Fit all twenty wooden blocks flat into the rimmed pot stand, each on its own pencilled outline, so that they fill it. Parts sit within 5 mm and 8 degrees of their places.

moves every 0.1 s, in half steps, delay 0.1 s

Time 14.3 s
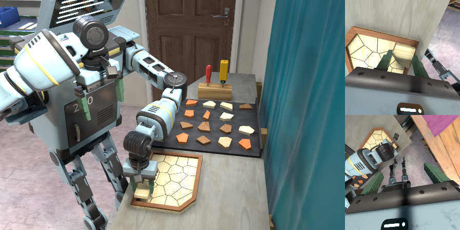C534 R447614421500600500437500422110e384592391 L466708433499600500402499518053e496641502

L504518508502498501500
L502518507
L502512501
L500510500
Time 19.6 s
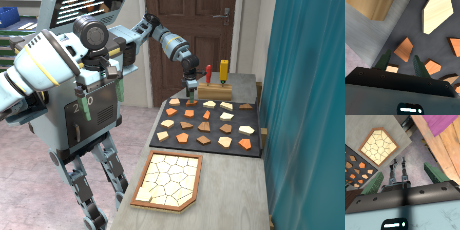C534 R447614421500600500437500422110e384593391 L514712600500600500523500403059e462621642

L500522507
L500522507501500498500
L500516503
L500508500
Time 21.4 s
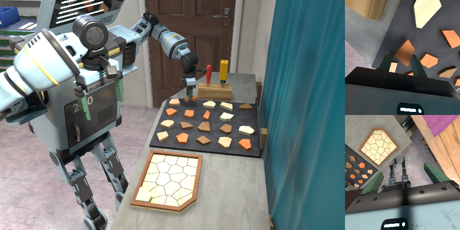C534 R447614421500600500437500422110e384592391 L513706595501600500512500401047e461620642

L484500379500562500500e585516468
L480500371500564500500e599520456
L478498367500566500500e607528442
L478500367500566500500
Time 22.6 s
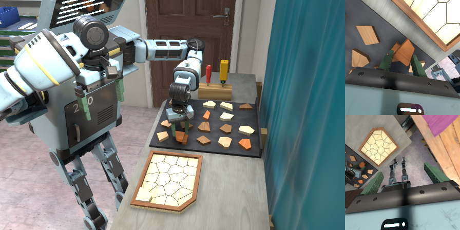C534 R447615421500600500437500422110e384592391 L500706511500600500402500481047e519636586

L471500370498564499500e511506359
L470500372498564499500
L470500372500566500500
L471498370500566500500
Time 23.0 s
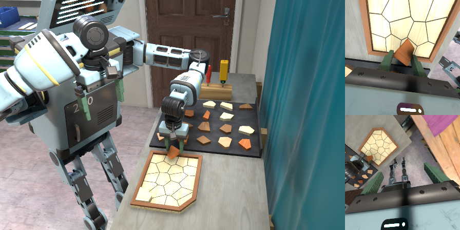C534 R447614421500600500437500422110e384593391 L494706482500600501405500531047e522638555

L473498371498564499500
L471500370498566499500e454498380
L472500373498566499500e444496384
L472500375498564499500e435500393
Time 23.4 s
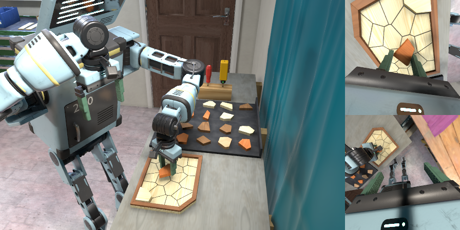C534 R447614421500600500437500422110e385593391 L487706453500600501432500573047e514638526

L478502392498554499500e434504407
L482508413500544500500e439506428
L490512446498528499500
L496516475498514499500
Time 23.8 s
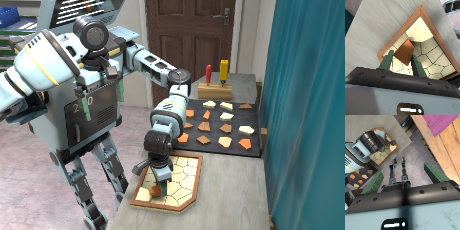C534 R447615421500600500437500422110e385593391 L482707431500600501465499594047e500639505

L502518491
L502514497
L504508501
L502504501
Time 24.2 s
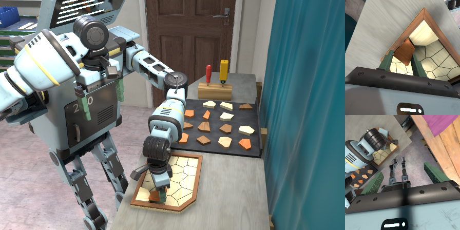C534 R447614421500600500437500422110e384593391 L482710429501600500468500595047e496641502

hold
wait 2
L499506502499500502500
L499510504498500503500
L500512503
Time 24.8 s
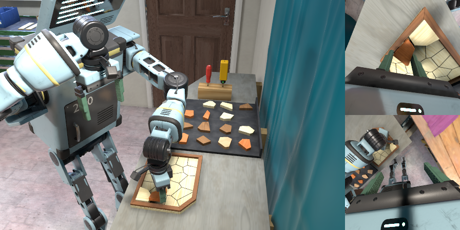C534 R447614421500600500437500422110e384593391 L482711429500600500468500595047e497641503

L500512500
L499510502
L498506503
L500508503
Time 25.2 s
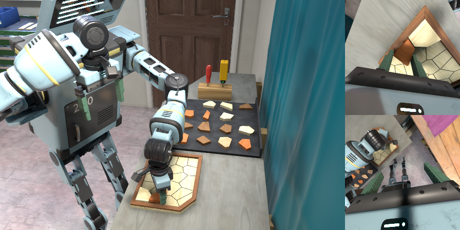C534 R447614421500600500437500422110e384593391 L482714430499600499468500595047e497643503

L502514501
L498514499
L498508496
L500502497
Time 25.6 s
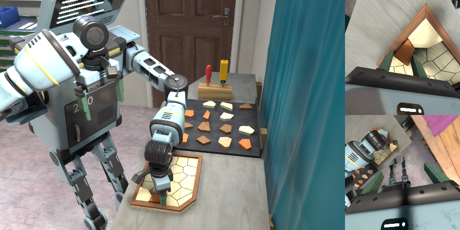C534 R447614421500600500437500422110e384593391 L482716430499600500468500595047e496644503

hold
hold
L500502500500500500510
L500502500500500500506
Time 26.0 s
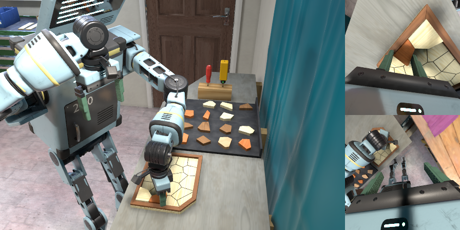C534 R447614421500600500437500422110e384593391 L482716430499600499468500595047e496644503

hold
hold
L500488500
L500468500
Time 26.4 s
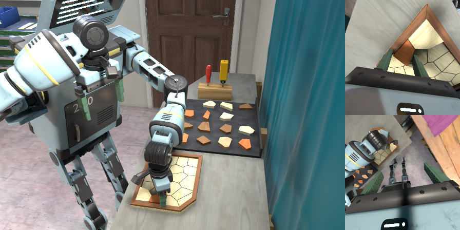C534 R447614421500600500437500422110e384593391 L482716430499600500468500595053e496645503

L505456506500498500500
L515458521500496500500
L531470542500494500514e542476541
L549488568502490501500e557484564
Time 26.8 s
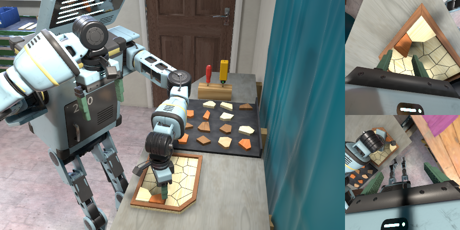C534 R447614421500600500437500422110e384593391 L484707433500600499466501594053e500641506

L565498590502486501500e563492586
L573502603502484501500e563494601
L576498606500484500500e555490607
L575502607502484501500e547494609
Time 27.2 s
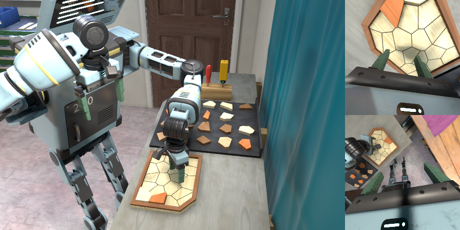C534 R447614421500600500437500422110e384592391 L499706453500600499456501590067e513638524

L576500606502486501500e537492609
L576500606502486501500e527492609
L578500607501484498500e517492609
L576500606501484498500e509492606
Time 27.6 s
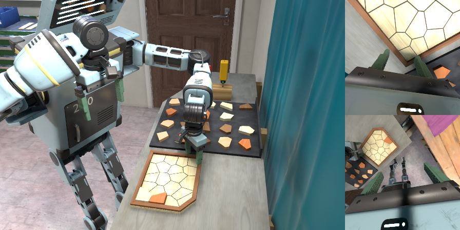C534 R447614421500600500437500422110e384593391 L515706477499600499446500584067e522636549

L577500608502484501500e502492603
L575502607502486501500e495492598
L578502607501484498500e489492593
L575506607501484498500e485494585
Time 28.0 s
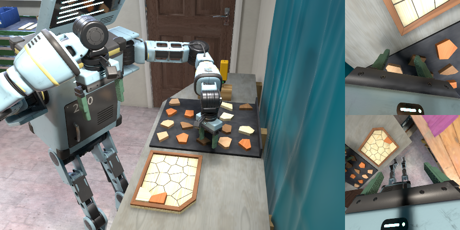C534 R447614421500600500437500422110e384593391 L532707501500600499436500577067e522634572

L577510608500486500500e482496576
L576518606502486501500e480500567
L571520596501486498500e482500551
L557520581501488498500
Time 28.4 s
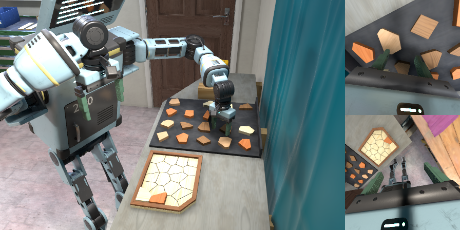C534 R447615421500600500437500422110e384593391 L549710525500600500428500569067e518633589

L543512559501490498500
L522508534
L511502513500498500500
hold
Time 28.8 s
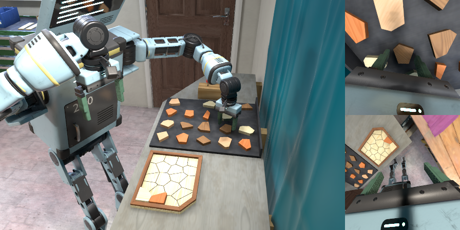C534 R447614421500600500437500422110e384593391 L556712536500600500424500565067e515634596

hold
L500500500
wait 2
L495510496
L492520494497502500500
L494522495
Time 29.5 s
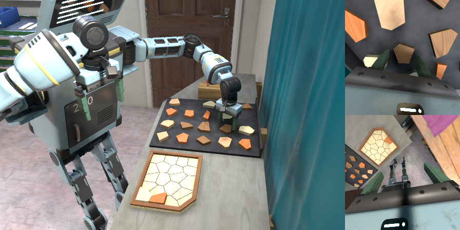C534 R447614421500600500437500422110e384592391 L556713536500600500424500565067e515634596

L500514497
L501508498
hold
hold
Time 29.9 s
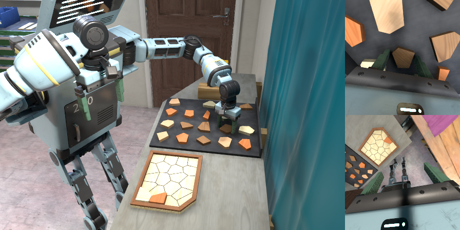C534 R447614421500600500437500422110e384592391 L555716535500600499424501565067e516635595

L500500500500500500483
hold
hold
hold
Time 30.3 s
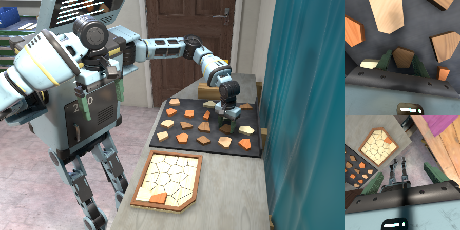C534 R447614421500600500437500422110e384592391 L555716535500600499424501565055e516635595

hold
L500500500500500500495
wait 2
L500476500
L498456499500498500500
L491452488500488500500
L479462475502476501500
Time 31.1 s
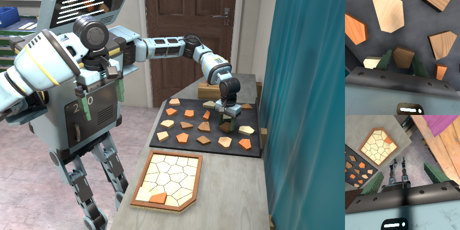C534 R447614421500600500437500422110e384592391 L555711535500600499424501565055e515634596

L459476450502458501500
L442492430500440500500e515496466
L428500415499430502500
L423500409499426502500
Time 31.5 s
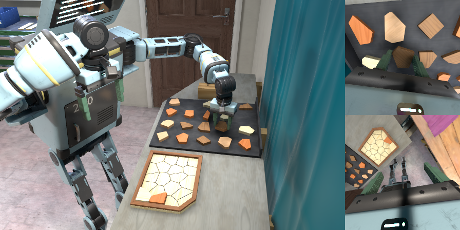C534 R447615421500600500437500422110e384593391 L547706525500600500408500539055e517632592

L423500406500424503500
L423500406500424503500e518508424
L420500406499424502500e515506419
L420498406500422500500e508510414
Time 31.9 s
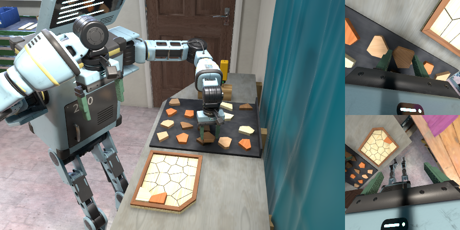C534 R447614421500600500437500422110e385593391 L530706504499600500402499483055e521634578

L421498405500422500500e503512408
L423502406500424503500e498514404
L421502408500424503500e492516402
L423498406500424500500e486516401
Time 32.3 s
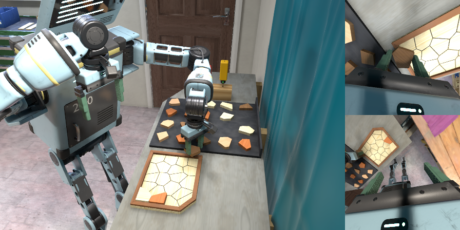C534 R447614421500600500437500422110e384592391 L513706483499600500428499431055e522637557

L423498406500424500500e479514400
L420500406500424500500e470516399
L423498409500424500500e461514402
L425500413499426502500e454514407
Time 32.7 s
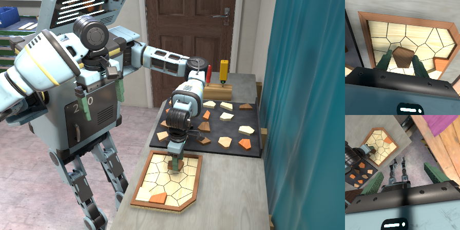C534 R447614421500600500437500422110e385593391 L496706462498600500477500403055e517640535

L434504422500436500500e455512420
L447506437500448500500e458512435
L468512462500466500500e474512461
L486514482500484500500e487510483
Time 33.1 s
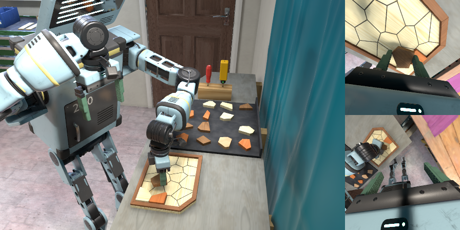C534 R447615421500600500437500422110e385593391 L482707445498600501526501403055e507643516

L495516494e494510495
L500512497e497504500
L500508500
L499506502
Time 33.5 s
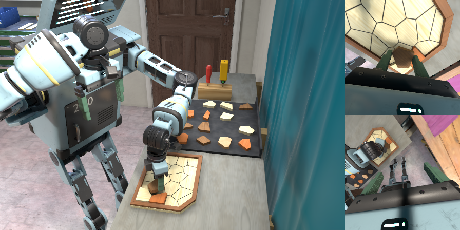C534 R447614421500600500437500422110e385593391 L480710443498600501532501405055e505645514

hold
hold
hold
L502504501498500499500
L504508505500500497500
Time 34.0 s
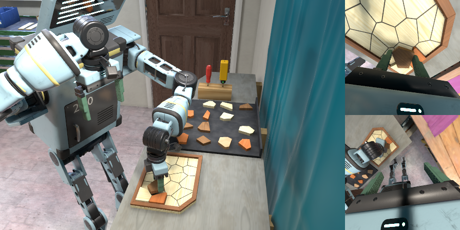C534 R447614421500600500437500422110e385593391 L480711443498600501532501405055e505645514

L504512505
L502512501
L500514500
L498512499
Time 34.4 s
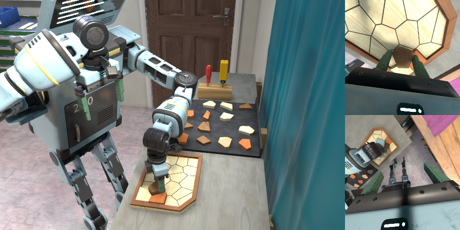C534 R447614421500600500437500422110e385593391 L480713443499600501532501405055e505646514

L500508497
hold
L501502498
L501500498
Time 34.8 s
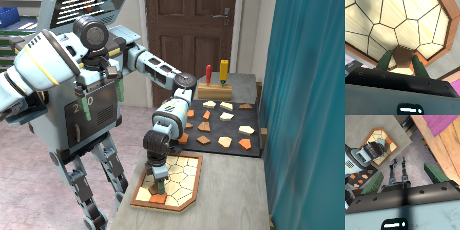C534 R447614421500600500437500422110e385593391 L480715443499600501532501405055e505647514

hold
hold
L500500500500500500510
L500500500500500500506
hold
